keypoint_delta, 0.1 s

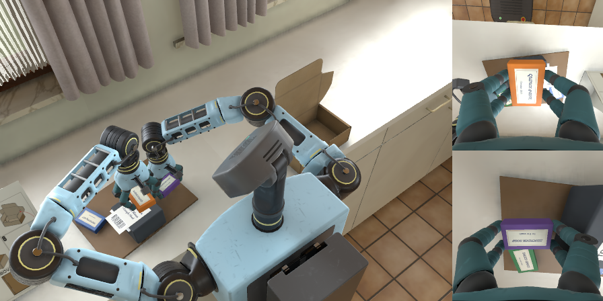R -246 1055 774, 0 100 0, -64 0 -77, 69, tips 19 -44 131, 19 42 131, -19 42 131, -19 -43 131. L -283 918 635, 0 100 0, -80 0 -60, 46, tips 19 29 131, 19 -33 131, -19 -33 131, -19 30 131. Base. Camera 1119, -4 76 65, 100 5 0

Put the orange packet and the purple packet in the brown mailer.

R500440500491499488510499511t500514499i500475497m500474497r500526497 L500500500513499509489499491t500485497i500523494m500525493r500476493 B500500500
